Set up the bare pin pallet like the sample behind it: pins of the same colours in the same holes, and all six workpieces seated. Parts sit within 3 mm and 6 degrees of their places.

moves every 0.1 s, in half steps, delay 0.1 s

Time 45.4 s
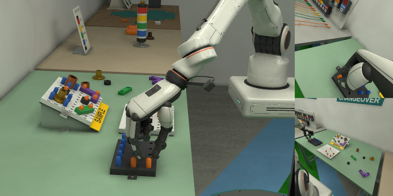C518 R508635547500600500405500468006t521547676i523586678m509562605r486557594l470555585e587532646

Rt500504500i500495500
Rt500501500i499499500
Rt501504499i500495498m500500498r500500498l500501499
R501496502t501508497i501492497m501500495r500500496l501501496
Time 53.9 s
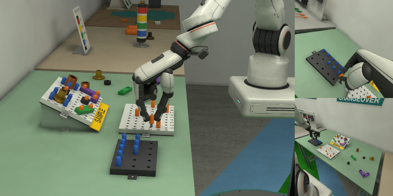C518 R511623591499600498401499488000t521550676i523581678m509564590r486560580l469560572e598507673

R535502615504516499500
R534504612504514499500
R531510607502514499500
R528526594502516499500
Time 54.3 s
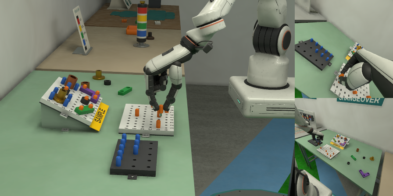C518 R519623618499600499400499500001t521550676i523581678m509564589r486560580l469560572e609499690

R522540573502516499500
R512544543502512499500
R504540520502508499500
R502524507
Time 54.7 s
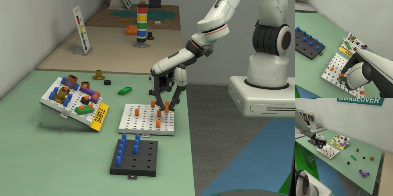C518 R523630631499600498400500510001t521550676i523581678m509564589r486560580l469560572e609499692

R501508502502502499500
hold
hold
R501502502
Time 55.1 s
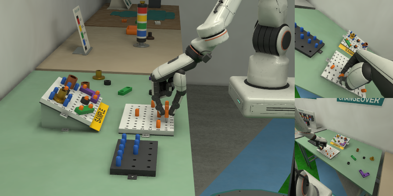C518 R523634631500600500401500512001t521550676i523581678m509564589r486560580l469560572e608499690

R499506502t499508498r499501499
R499508502
R499506502
R501506502
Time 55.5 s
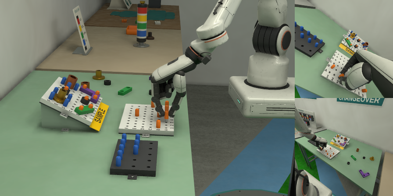C518 R523635631500600500401500512001t520550676i523581678m509564589r485561579l469560572e607500689

R501508502
hold
hold
hold
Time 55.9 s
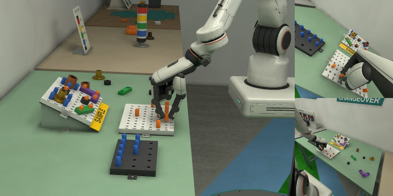C518 R523637631500600500401500512001t520550676i523581678m509564589r485561579l469560572e606500688

R501502502
R501506502t501507498i501494498
R501508502t500502499i500498499
R499506502t500499500i500501500
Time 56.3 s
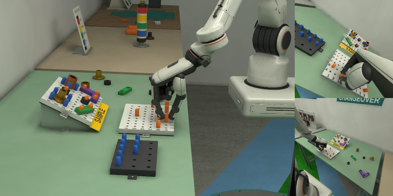C518 R523637631500600500401500512001t520550676i523581678m509564589r485561579l469560572e606500688

Rt500498500i500501500
R501496502t500498500i500502500
R501482502t500498500i500502500
R499464498499502502500t500498500i499503500
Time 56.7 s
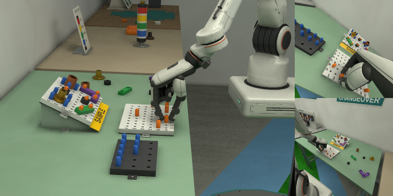C518 R523638632500600500401500512005t520548676i523583678m509564589r485561579l469560572e606500688

R489446480499508502500i499503500m500499506r500498505l501498505
R479442458500516500500t501500500l500498504
R466456432501522498500t501500500m500499511r501498510l500497508
R459478415501524498500m499500506l500499505
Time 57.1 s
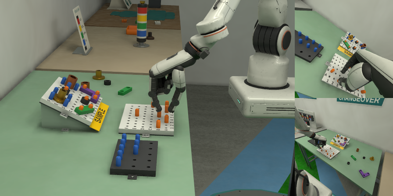C518 R520627625499600499402500520007t520546676i522586678m509562595r485559584l469558576e605501685

R454494407500524500500m499501505r500500505l500501504
R453498407500524500500m500500503r499500503l501500502
R453500407500524500500m500500503l501500502
R455504412499524502500m500500503r500499502
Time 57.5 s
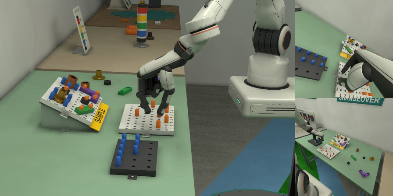C518 R510626605501600500407500538007t521546676i522586678m509562602r486558591l469557582e594511667

R461510422499524502500i501500500m499500503r500499502l501499502
R469516437499524502500
R480524461498520501500
R491526481498512501500l501500501
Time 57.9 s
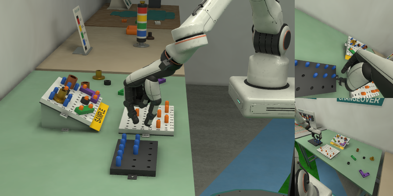C518 R502629589500600501416500554007t521546676i523586678m508562605r486557594l470556584e586525653

R497516495498506501500
hold
hold
R499514502
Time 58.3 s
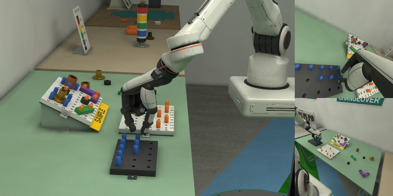C518 R501632588500600500419500558007t521546676i523586678m508562605r486557594l470556584e585527651

R497530503t501502500i500498500
R499530504t501504500i500496500
R499516502t500504500i499496500m501500500
Rt500504500i500495500
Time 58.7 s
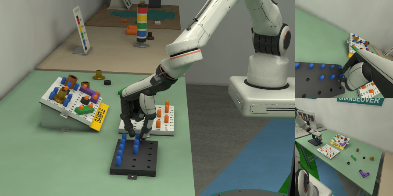C518 R500637588500600500418500558004t521548676i523585678m508562605r486557594l470556584e584529650

Rt500499500i500495500
R501498502t500502499i500497499
R501496502t501507498i501495498m500500497r500500497l500500497
R502482501t501510497i501494497m500499495r500500496l500500496
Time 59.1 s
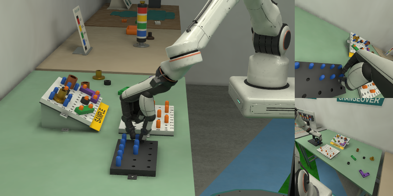C518 R500638588500600500418500558002t521549676i523581678m509562605r486557594l470556584e584529650

R501462502r500500496l501500496
R500438513i501492498m500500495r500500496l501501496
R499426531m500500496r500500496
R496442562m500500496r500501496l500501497
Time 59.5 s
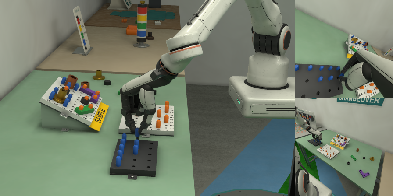C518 R500631589500600500418500558000t521551676i523582678m509562600r486557589l470556579e585526652

R494470592t501508498m500500496r500501496l500501497
R492488606
R492494606m500500496r500501496l500501497
R493498607m500500496l500501497
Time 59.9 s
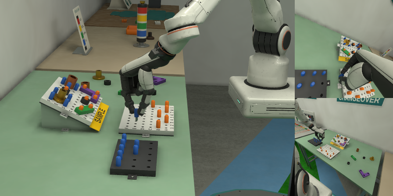C518 R498623606500600500418500558000t521551676i523581678m509562595r486557584l469558576e588515664

R494498605
R492498604m500501497r499502498
R493498602
R492498606
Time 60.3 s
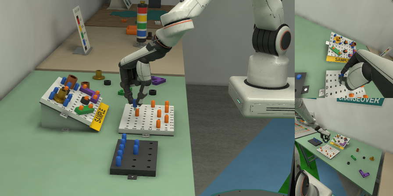C518 R497623628500600499418501558000t521551676i523581678m510563591r486559581l469559573e592508677

R492498606m500501499r500502499
R492504604
R494512598
R495526582
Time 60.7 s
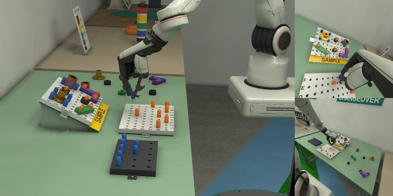C518 R494624653500600499418501558001t521551676i523581678m510564589r486561580l469559572e596502689

R496538562
R499540533
R502534515
R501518504
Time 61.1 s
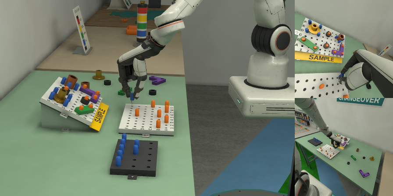C518 R494631664501600499418501558001t521551676i523581678m510564589r486561580l469559572e594503690

hold
hold
R502498501
hold
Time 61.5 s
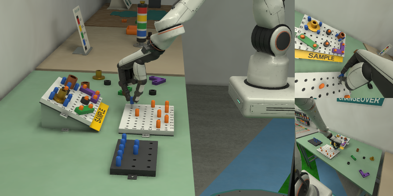C518 R494634665500600500418500558001t521551676i523581678m510564589r486561580l469559572e593503689

R499502502
R499506502
R499508502
R501508502
R501508502
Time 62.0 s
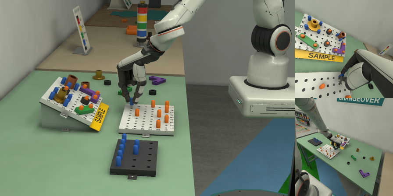C518 R493635665500600500418500558001t521551676i523581678m510564589r486561580l469559572e592504689

R502506501
hold
R502500501
hold
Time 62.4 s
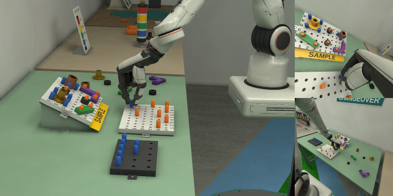C518 R493637664500600500418500558001t521551676i523581678m510564589r486561580l469559572e591504688

hold
R501502502
R501506502t501506499i501494498
R501508502t500502499i500498499
Rt500499500i500501500
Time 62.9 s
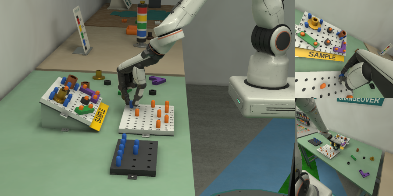C518 R493637665500600500418500558001t521551676i523581678m510564589r486561580l469559572e591505688

R501502502t500499500i500501500
R502498501t500499500i500502500
R502482501t500498500i499503500
R501460496t500497500i499503500
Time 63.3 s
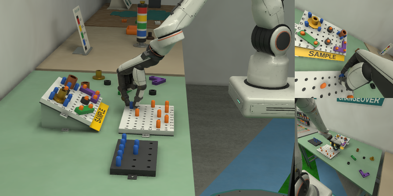C518 R493638664500600500418500558004t521549676i523583678m510564589r486561580l469559572e591504688

R499444475t500498500i499503500m500499502r500499502l500499502
R499442448t501500500i500502500m500500503r500500505l501497504
R497458418m499498509r500499506l501498507
R499478399m499499506r500495506l501499505
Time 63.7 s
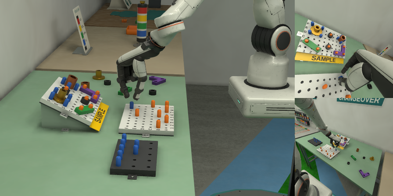C518 R493627657500600500419500558007t521547676i522586678m510564591r486560583l469557576e594504687

R496494393m499499509r500496506
R496498393t500499500m500500508r500499506l500500502
R497500391m500500507r500501505l500500502
R498498393r500500503l500500502
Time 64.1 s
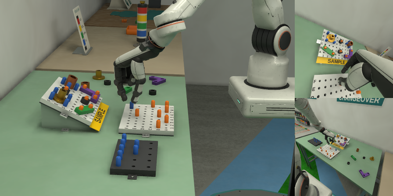C518 R492626633500600501419499558007t522547676i522587678m509562603r486557591l469556581e588510675

R496498393r500500502l501500502
R496498393m500500501l501500502
R496502393
R498504395l500499502
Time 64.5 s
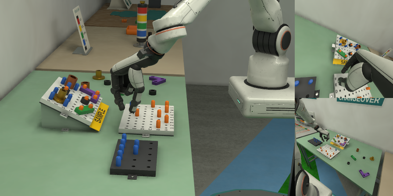C518 R491626612500600501419500558007t521546676i522587678m509562605r486557594l470556583e585516665

R499510406
R499516425
R499524454
R499526477l501500500
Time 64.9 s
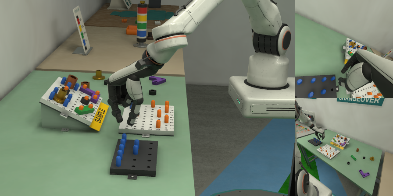C518 R490629590500600501419500558007t521546676i522587678m509562605r486557594l469555585e580530651

R500518494
hold
hold
hold
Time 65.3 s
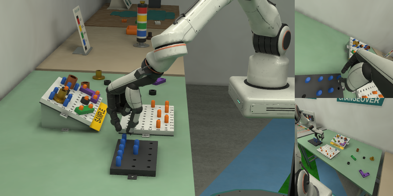C518 R490632588500600500419500558007t521546676i522587678m509562605r486557594l470555585e580532650

R501514504
R501528504t500502500i500497500
R503530505t500504500i500494500
R501516502
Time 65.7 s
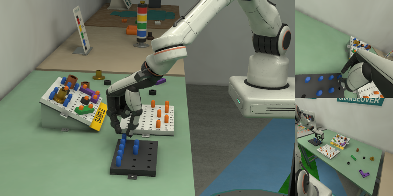C518 R490636589500600500419500558005t522547676i522585678m509562605r486557594l470555585e579533650

Rt500504500i501494500
Rt499500500i501498499
Rt500504499i501495498m500500498r500500498l500500499
R502496501t501508497i501492497m500499495r500500496l501500496
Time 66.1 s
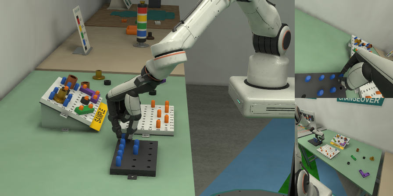C518 R490638589500600500418500558002t521548677i523581678m509562605r486557594l470555585e579533649

R502480501t502509497r500500496
R503458505i501492498m500500495r500500496l501501496
R504434520t501508498m500500495r500500496l501501496
R507428540r500500496
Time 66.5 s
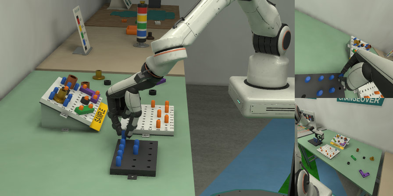C518 R490634589500600500419500558000t522550676i523580678m509562600r486557590l470556580e579532650

R510444572m500500496r500501496l500501497
R513474598m500500496r500501496l500501497
R513492610
R514494615m500500496r499501496l500501497
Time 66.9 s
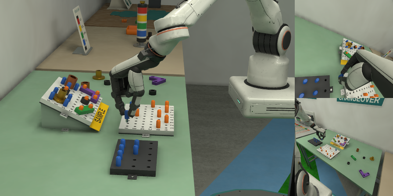C518 R492623606500600500418500558000t522550676i523580678m509562594r487557584l470557575e586516665

R514496615
R514498615m500501497r499502498l500501498
R515498613
R514498608m500502498r500502499l500501499
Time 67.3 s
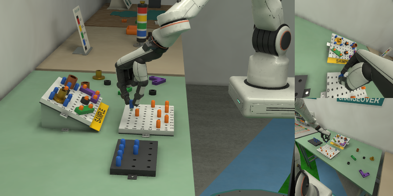C518 R495623630500600499418500558000t522550676i523580678m509563590r486559581l469559573e592507679

R513498610
R515498613r500502499
R515502611
R513508604
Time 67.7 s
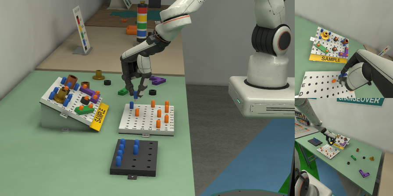C518 R498623654500600499418501558002t522550676i523580678m509564589r486561580l469560572e599501691

R510524586
R508538565
R505544533
R503538509
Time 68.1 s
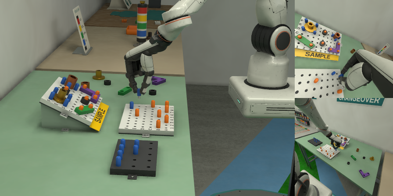C518 R500629671500600499418501558002t522550676i523580678m509564589r486561580l469560572e600500694

R502524501
hold
hold
hold
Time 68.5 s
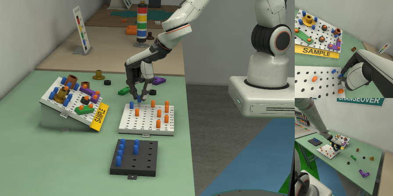C518 R500634671500600500418500558002t522550676i523580678m509564589r486561580l469560572e598501693

R500502500
R500504500
R500506500
R501506502
